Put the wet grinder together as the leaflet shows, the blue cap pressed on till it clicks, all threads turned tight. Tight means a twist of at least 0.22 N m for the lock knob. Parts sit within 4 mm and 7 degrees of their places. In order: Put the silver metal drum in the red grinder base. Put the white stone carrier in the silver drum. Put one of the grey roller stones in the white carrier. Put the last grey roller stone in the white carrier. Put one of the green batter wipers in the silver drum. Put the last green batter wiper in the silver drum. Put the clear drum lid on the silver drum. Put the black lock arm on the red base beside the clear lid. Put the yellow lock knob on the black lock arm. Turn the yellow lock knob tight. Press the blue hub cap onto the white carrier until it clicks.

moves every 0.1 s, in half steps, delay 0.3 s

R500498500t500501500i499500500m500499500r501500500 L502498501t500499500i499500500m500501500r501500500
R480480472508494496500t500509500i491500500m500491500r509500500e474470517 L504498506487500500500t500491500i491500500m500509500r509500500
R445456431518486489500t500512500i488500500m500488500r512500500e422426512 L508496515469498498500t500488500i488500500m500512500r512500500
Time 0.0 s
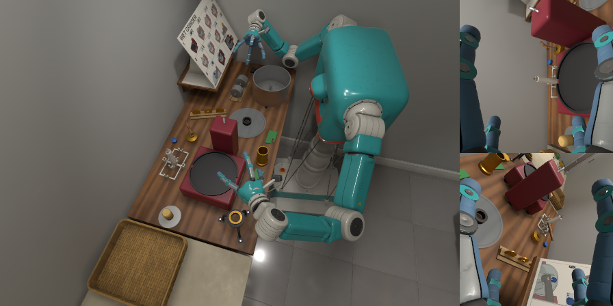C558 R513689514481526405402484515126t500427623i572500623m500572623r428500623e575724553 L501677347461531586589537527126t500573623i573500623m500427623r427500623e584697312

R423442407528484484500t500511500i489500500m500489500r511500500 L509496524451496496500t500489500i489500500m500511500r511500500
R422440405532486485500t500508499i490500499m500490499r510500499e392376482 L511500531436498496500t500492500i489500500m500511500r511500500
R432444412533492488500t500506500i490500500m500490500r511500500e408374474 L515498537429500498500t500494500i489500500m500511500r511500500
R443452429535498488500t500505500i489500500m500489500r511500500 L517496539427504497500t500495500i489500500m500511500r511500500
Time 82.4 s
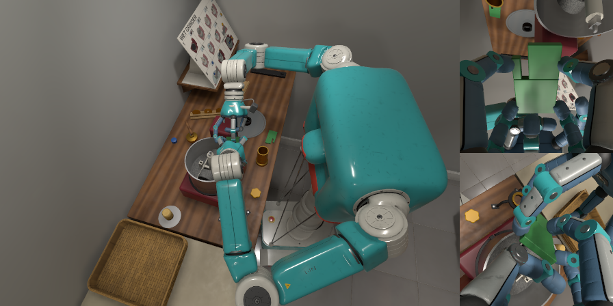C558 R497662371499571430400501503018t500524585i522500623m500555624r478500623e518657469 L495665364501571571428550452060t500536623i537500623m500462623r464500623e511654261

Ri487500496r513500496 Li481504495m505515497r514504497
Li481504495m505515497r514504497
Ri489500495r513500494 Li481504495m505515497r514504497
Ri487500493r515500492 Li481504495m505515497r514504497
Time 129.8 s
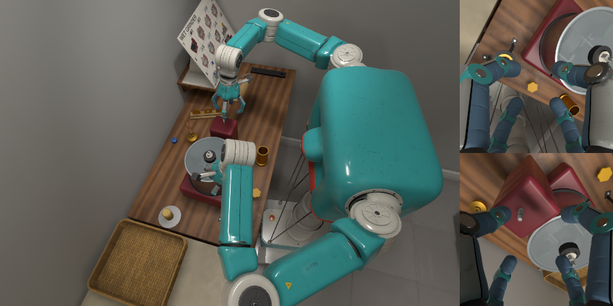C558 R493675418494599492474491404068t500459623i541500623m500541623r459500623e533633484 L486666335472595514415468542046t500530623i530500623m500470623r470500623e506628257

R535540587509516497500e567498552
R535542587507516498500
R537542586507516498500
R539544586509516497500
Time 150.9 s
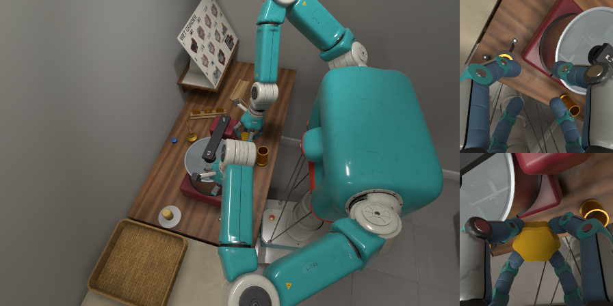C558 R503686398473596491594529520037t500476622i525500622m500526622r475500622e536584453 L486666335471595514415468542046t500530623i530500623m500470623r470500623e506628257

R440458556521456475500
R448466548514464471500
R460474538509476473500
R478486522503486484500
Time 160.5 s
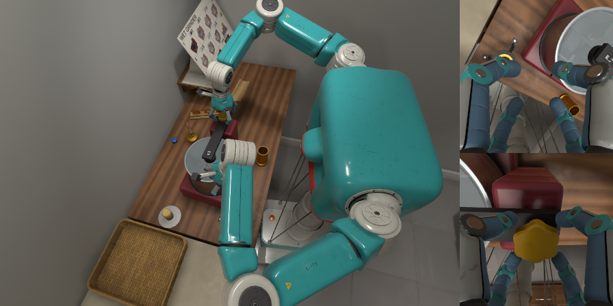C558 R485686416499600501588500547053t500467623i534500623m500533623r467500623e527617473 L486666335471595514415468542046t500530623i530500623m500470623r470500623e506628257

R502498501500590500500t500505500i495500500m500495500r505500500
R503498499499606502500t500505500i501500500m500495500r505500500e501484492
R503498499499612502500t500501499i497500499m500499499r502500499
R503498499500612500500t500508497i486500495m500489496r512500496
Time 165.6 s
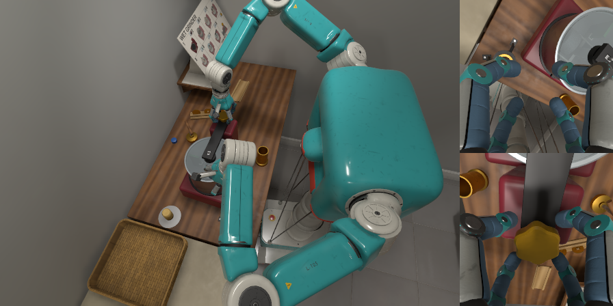C558 R485687416501600500427501568054t500466623i534500623m500534623r467500623e530598461 L486666335471595514415468542046t500530623i530500623m500470623r470500623e506628257

R503496499500382500500
R502498501500382500500e494520511
R502498501500382500500
R503498499500382500500
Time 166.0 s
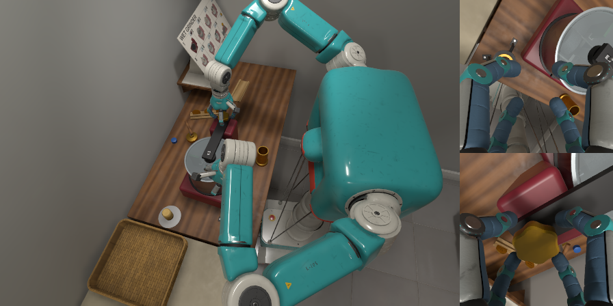C558 R485687416502600500401502486054t500466623i534500623m500534623r467500623e529604466 L486666335471595514415468542046t500530623i530500623m500470623r470500623e506628257

R503498499501382498500e496516505
R502496501503382499500
R501496498500382500500
R503498499500382500500e497520510
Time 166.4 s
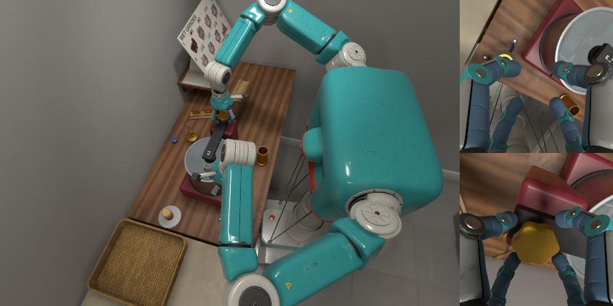C558 R485687416503600501449502414054t500466623i534500623m500534623r467500623e528608467 L486666335471595513415468542046t500530623i530500623m500470623r470500623e506628257

R502498501500382500500
R502498501500384500500e500510506
R503498499500382500500
R503496499500382500500
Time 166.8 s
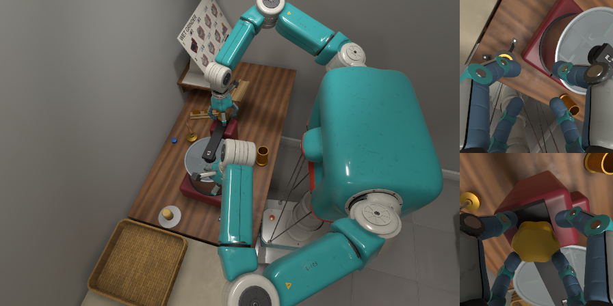C558 R485687416501600502534502406054t500466623i534500623m500534623r467500623e527612469 L486666335471595514415468542046t500530623i530500623m500470623r470500623e506628257

R502496501501382498500e499514508
R502498501501382498500
R503498499500382500500e502510507
R503498499500380500500
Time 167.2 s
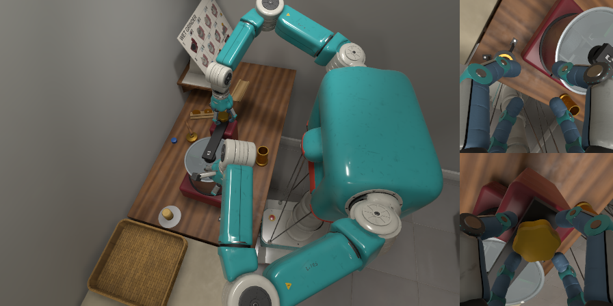C558 R485687416500600502594501467054t500466623i534500623m500534623r467500623e527615471 L486666335471595514415468542046t500530623i530500623m500470623r470500623e506628257

R502496501500408500500
R502496501500456500500
hold
hold
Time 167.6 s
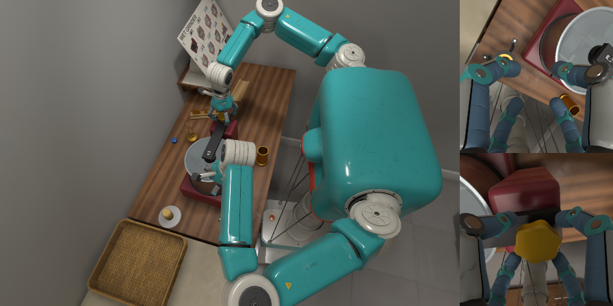C558 R485687416499600501589500546054t500466623i534500623m500534623r467500623e527617472 L486666335471595514415468542046t500530623i530500623m500470623r470500623e506628257

R503498499500502500500t500503500i496500500m500496500r504500500
R502498501500512500500t500510500i495500500m500490500r505500500
R502498501500550500500i495500500e501492498
R503498499500590500500t500504500i495500500m500495500r505500500
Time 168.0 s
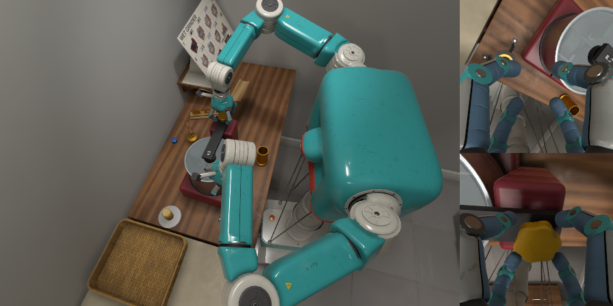C558 R485687416499600501587500550053t500467623i533500623m500533623r467500623e527618472 L486666335471595514415468542046t500530623i530500623m500470623r470500623e506628257

R503496499499610502500t500499500i495500500m500501500r505500500e499486491
R503498499499612502500t500501500i499500500m500498500r502500500
R502498501500614500500t500509497i489500496m500488496r509500497e501484492
R502498501500612500500t500517494i479500491m500477491r519500492
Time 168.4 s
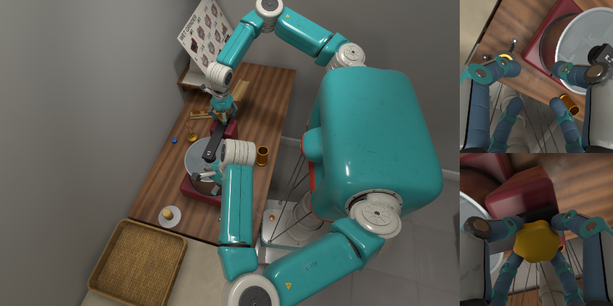C558 R485687416500600502600501495043t500472623i529500624m500528624r472500623e527616471 L486666335471595513415468542046t500530623i530500623m500470623r470500623e506628257

R503496499499612502500t500521490i473500486m500472485r526500486
R503496499499612502500t500520491i474500487m500473486r525500487e501484492
R503496499500612500500
R503494499500614500500i475500488
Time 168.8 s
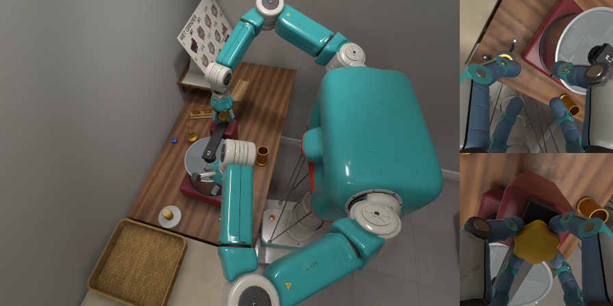C558 R485687416501600502562501422038t500474623i526500622m500525623r475500622e527613470 L486666335472595513415468542046t500530623i530500623m500470623r470500623e506628257

R503494499500612500500e502484492
R503494499500612500500
R503494499502614501500e503480490
R504496499499612502500
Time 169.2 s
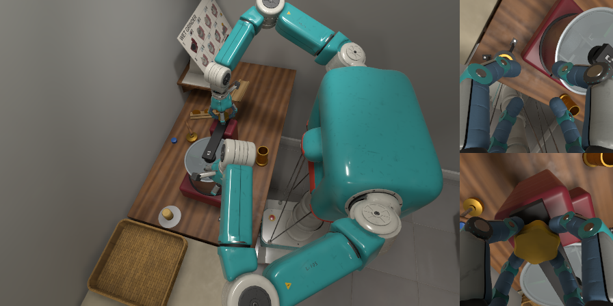C558 R485687416502600502483502402038t500474623i526500622m500525623r475500622e527610468 L486666336472595513415469542046t500530623i530500623m500470623r470500623e506628257

R504496499499612502500e505480491
R503494499500614500500
R503494499500612500500
R503496497499612502500e504478487
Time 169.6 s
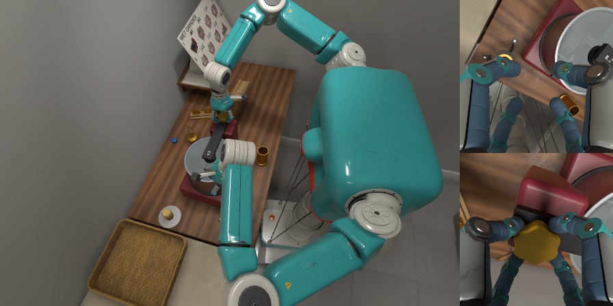C558 R485687416502600500414502448038t500474623i526500622m500525623r475500622e528606466 L486666336472595513415469542046t500530623i530500623m500470623r470500623e506628257

R503496497499614502500
R503494497502612501500
R503496497500612500500e504474480
R503496497499614502500
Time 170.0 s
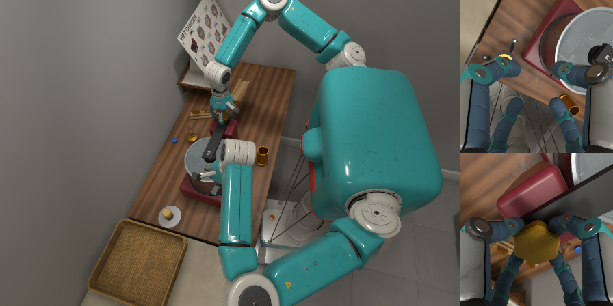C558 R485687416502600499405502530038t500474623i526500622m500525623r475500622e529601464 L486666336471595513415468542046t500530623i530500623m500470623r470500623e506628257

R503494497501612503500
R503496497500612500500e506472470
R503496497500612500500
R503494497500606500500
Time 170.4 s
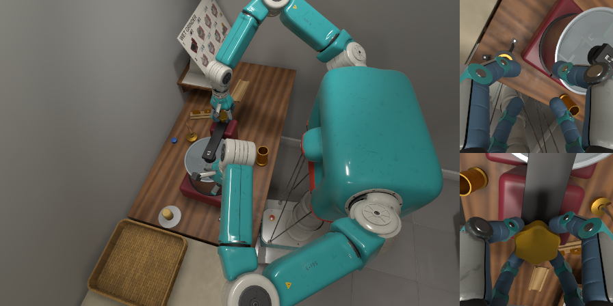C558 R485687416500600499459501591038t500474623i526500622m500525623r475500622e530596460 L486666336471595513415468542046t500530623i530500623m500470623r470500623e506628257

R503496499500566500500
hold
hold
R503496499502500501500
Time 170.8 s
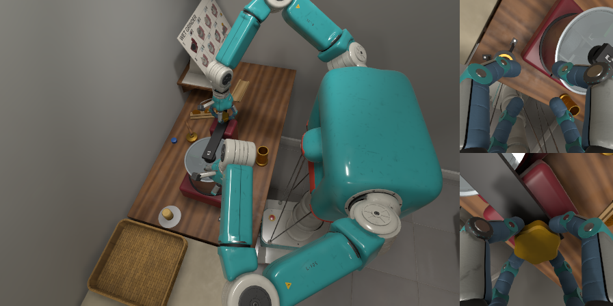C558 R485687416500600499528501596038t500474623i526500622m500525623r475500622e531591454 L486666336472595513415468542046t500530623i530500623m500470623r470500623e506628257

hold
hold
hold
hold
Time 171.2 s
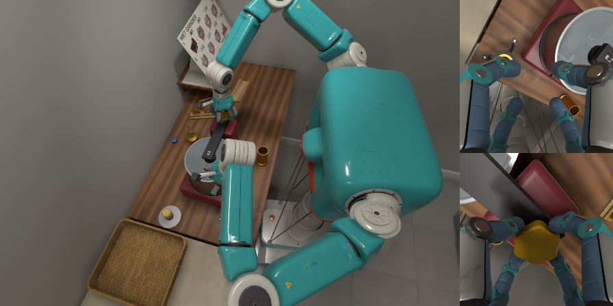C558 R485687416499600500529500596038t500474623i526500622m500525623r475500622e531591454 L486666336471595513415468542046t500530623i530500623m500470623r470500623e506628257

R503494497
hold
Ri475499488m499474487r524499488
Rt500519491i475499488m499474487r524499488
Ri475499488m499474487r524499488
Ri475499489m499473487r524499488
R503494497500514500500t500522489i471499485m499469483r529499485
R503494497500540500500t500523488i470499484m499468482r530499484e504486482
R503494497500544500500i470499484m499468482r529499484
R503494497500524500500i470499484m499469482r529499484
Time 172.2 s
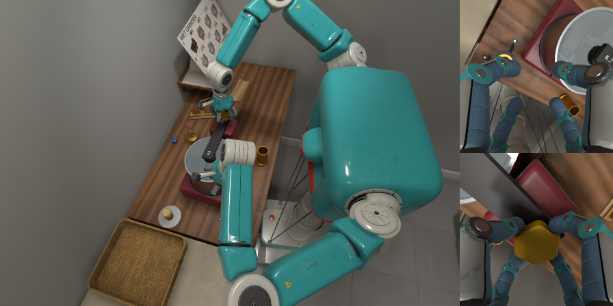C558 R485687416499600500533500594038t500475623i526500622m500526623r475500622e531591454 L486666336471595513415468542046t500530623i530500623m500470623r470500623e506628257

Ri470499484m499468482r529499484
Ri470499484m499468482r529499484
Ri470499484m499468482r529499484
Rt500512495i483499494m500482493r516499494
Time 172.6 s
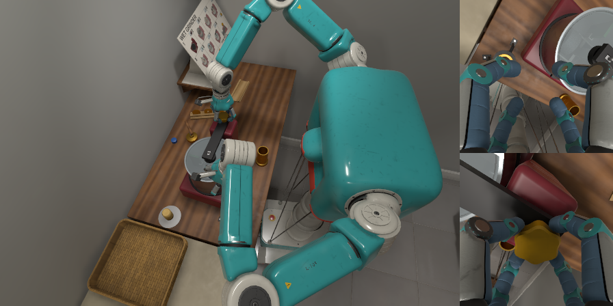C558 R485687416500600500551500586037t500475622i526500622m500526623r475500622e531589451 L486666336471595513415468542046t500530623i530500623m500470623r470500623e506628257

R503494499500498500500t500499500i499500500m500499500r501500500
R503494499500496500500t500498500i501500500m500501500r499500500
R503494497500496500500t500498500i502500500m500502500r498500500
R503496499500470500500t500497500i503500500m500503500r497500500
R503496499500424500500t500495500i505500500m500505500r494500500
R502498501500394500500i505500499m500506499e494524532
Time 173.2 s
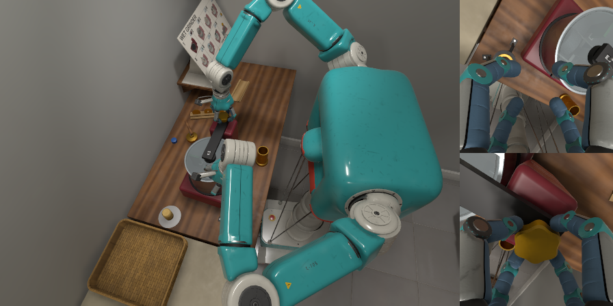C558 R485687416500600500550500587042t500472623i528500623m500528624r473500623e531589451 L486666336471595513415468542046t500530623i530500623m500470623r470500623e506628257

R502498501500384500500t500497500i503500500m500504499r496500500
R502498501500384500500t500498500m500502500
R502498501500384500500e496528526
R502496501500382500500r499500500
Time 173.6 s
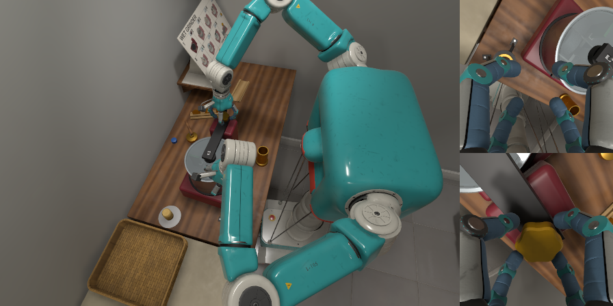C558 R485687416500600500492500600052t500468623i533500623m500533623r468500623e530594458 L486666336471595514415468542046t500530623i530500623m500470623r470500623e506628257

R502496501501382498500m500499500e494526519
R502498501501382498500
R503498499500382500500e493524515
R502498501500384500500
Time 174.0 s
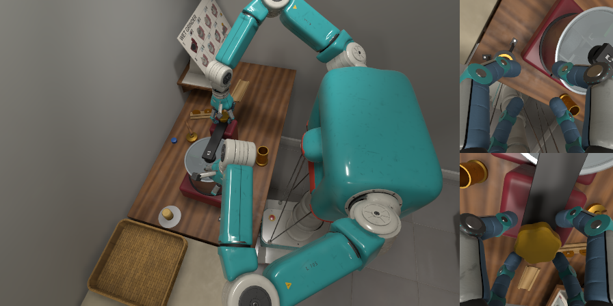C558 R485687416501600499418501558055t500466623i534500623m500534623r467500623e529600463 L486666335471595514415468542046t500530623i530500623m500470623r470500623e506628257

R502496501500382500500e495520509
R503498499501382498500
R501498498501382498500e496520507
R501498498500384500500
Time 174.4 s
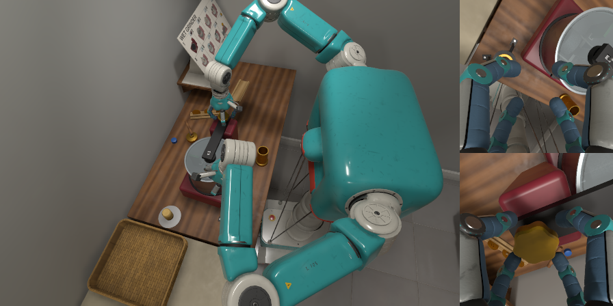C558 R485687416502600500407502463054t500466623i534500623m500534623r466500623e528605466 L486666335471595514415468542046t500530623i530500623m500470623r470500623e506628257

R502496501500382500500e498516508
R504496501501382498500
R503496499500384500500e498514508
R503498499500384500500
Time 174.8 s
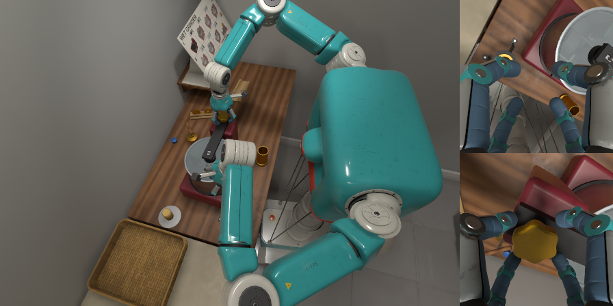C558 R485687415502600502460502408054t500466623i534500623m500534623r466500623e528609468 L486666335472595514415468542046t500530623i530500623m500470623r470500623e506628257

R503498499500382500500e498514506
R502498501501382498500
R502496501501382498500e500512506
R502496501500382500500
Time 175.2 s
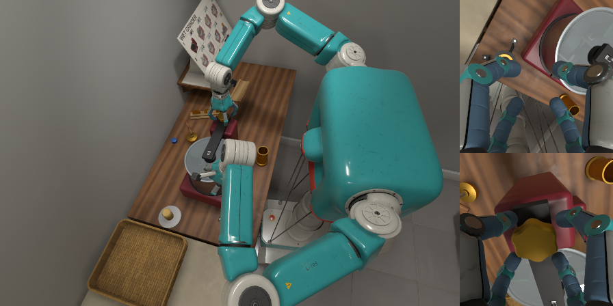C558 R485687415501600503555502416054t500466623i534500623m500534623r466500623e527613470 L486666335471595514415468542046t500530623i530500623m500470623r470500623e506628257

R503498499500380500500
R503498499500382500500e500512506
R502498501500382500500
R502496501500408500500
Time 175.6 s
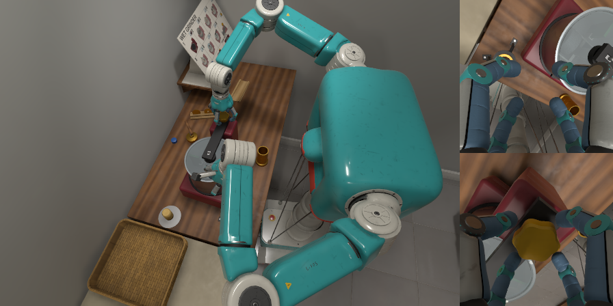C558 R485687416500600502598501479054t500466623i534500623m500534623r466500623e527616471 L486666335471595514415468542046t500530623i530500623m500470623r470500623e506628257

R502498501500456500500
R502498501500488500500
R503496499
hold
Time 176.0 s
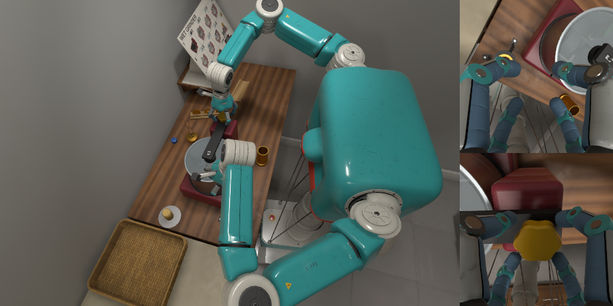C558 R485687416499600501586500551054t500466623i534500623m500534623r466500623e527618473 L486666335471595513415468542046t500530623i530500623m500470623r470500623e506628257

R503496499500502500500t500508500i492500500m500495500r508500500
R502498501500504500500t500510500i490500500r510500500
R502498501500528500500t500504500i495500500m500495500r505500500e499492496
R503498499500572500500i499500500m500495500r505500500
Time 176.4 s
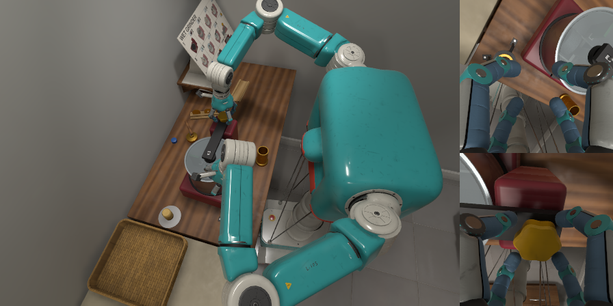C558 R485687415499600501586500551052t500468623i533500623m500533623r468500623e527618473 L486666335471595513415468542046t500530623i530500623m500470623r470500623e506628257

R503498499500602500500m500495500r501500500
R503498499500612500500t500504499i493500498m500495498r506500498e499486491
R502496501499614502500t500512496i481500493m500485494r516500494
R502498501499614502500t500519492i472500487m500476488r525500487
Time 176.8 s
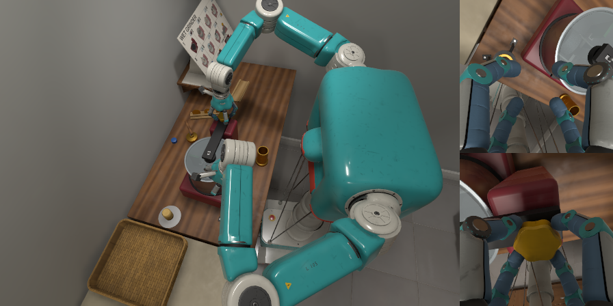C558 R485687415500600502600500508043t500472623i529500624m500528623r474500623e527617472 L486666335471595514415468542046t500530623i530500623m500470623r470500623e506628257

R503496499500612500500t500520491i471500485m500474487r527500486e499484489
R503496499500614500500i472500486
R504496499500614500500
R504496499500614500500e501486492
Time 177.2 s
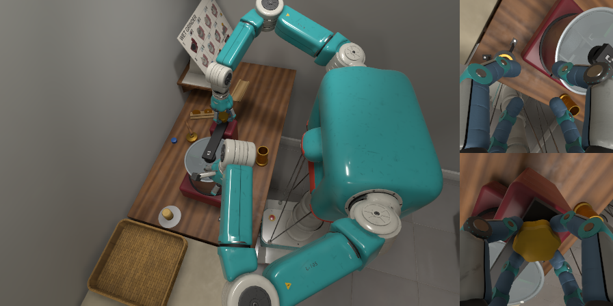C558 R485687416501600502564501423038t500474622i527500623m500525622r475500622e527613470 L486666336472595513415469542046t500530623i530500623m500470623r470500623e506628257

R504496499500612500500
R505496497500612500500
R505496497500612500500e503480490
R505496497500614500500
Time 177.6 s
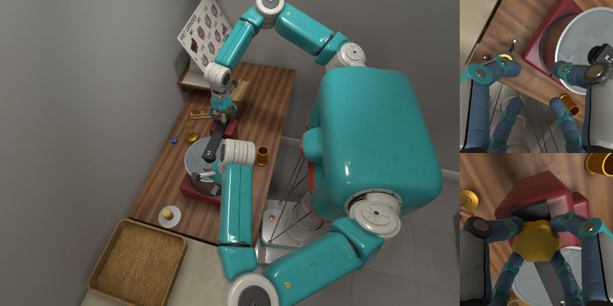C558 R485687416502600502494502400038t500474622i527500623m500525622r475500622e527610468 L486666335472595513415469542046t500530623i530500623m500470623r470500623e506628257

R505496497500614500500
R505496497499614502500e503482490
R506496496499612502500
R506496496500612500500
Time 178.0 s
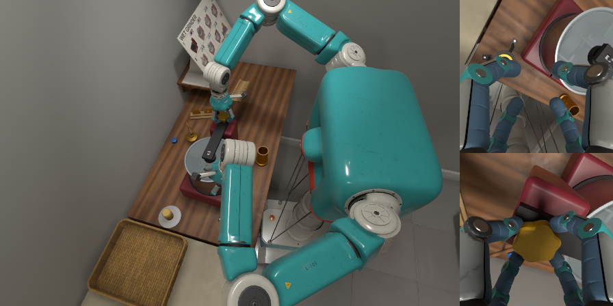C558 R485687416503600500415502447038t500474622i527500623m500525622r475500622e528607467 L486666336472595513415468542046t500530623i530500623m500470623r470500623e506628257

R506496496500612500500e503476484
R504496495500612500500
R504496495499612502500
R504496495499614502500e505474478
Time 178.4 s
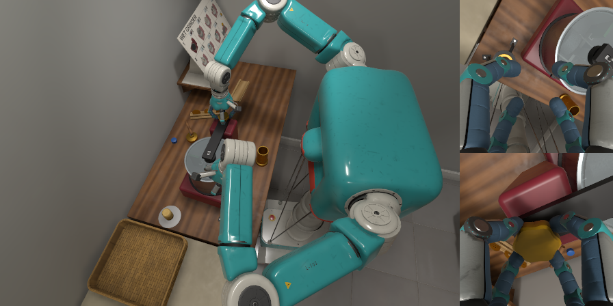C558 R485687416502600500402502519038t500474622i527500623m500525622r475500622e529602465 L486666336471595513415469542046t500530623i530500623m500470623r470500623e506628257

R504496495500612500500
R504496495500614500500m499476488
R504496495501614503500e506470470
R502496494501614503500
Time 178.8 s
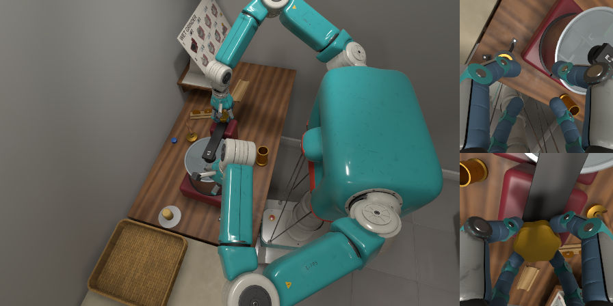C558 R485687416501600499449501586038t500474622i527500623m500526622r475500622e530597461 L486666336472595513415469542046t500530623i530500623m500470623r470500623e506628257

R502496494500588500500
R501496496500542500500
Rm499475488
Rm499475488
